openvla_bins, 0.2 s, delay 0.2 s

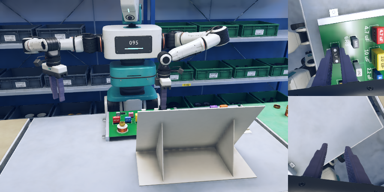R -417 7 1160, 0 92 39, -81 -23 54, 40. L 101 54 1258, 1 92 40, 13 39 -91, 17. Base. Camera 1423, 0 -92 -40

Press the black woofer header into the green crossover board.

128 128 128 128 128 128 80 129 133 131 128 128 128 0 128 128 128
